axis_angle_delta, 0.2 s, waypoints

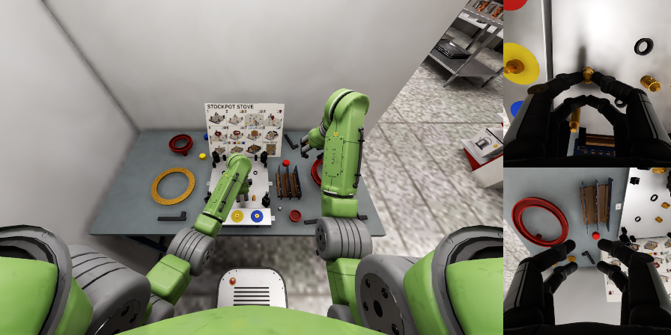R 528 -230 320, 28 -2 -96, 7 100 0, 30, tips 18 -23 146, 18 23 147, -18 23 147, -18 -23 147. L 475 47 58, 0 0 -100, 99 12 0, 10, tips 19 13 146, 18 -13 145, -18 -6 143, -18 6 143. Base. Head 0 55. Camera 107 0 823, 57 0 -82, 0 -100 0

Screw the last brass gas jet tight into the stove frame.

right position: 0.0 0.0 0.0; rotation: 0.00 -1.00 0.03 0.1; gripper: 3.0; thumb: 0.0 0.0 0.1; index: 0.0 0.0 0.0; middle: 0.0 0.0 0.0; ring: 0.0 0.0 0.0
left position: -1.0 0.1 0.0; rotation: 0.00 0.01 -1.00 29.1; gripper: 0.0; thumb: 0.0 -1.4 -0.6; index: 0.0 1.8 -0.9; middle: 0.0 1.2 -0.6; ring: 0.0 -1.1 -0.6
base: 0.0 0.0 0.0
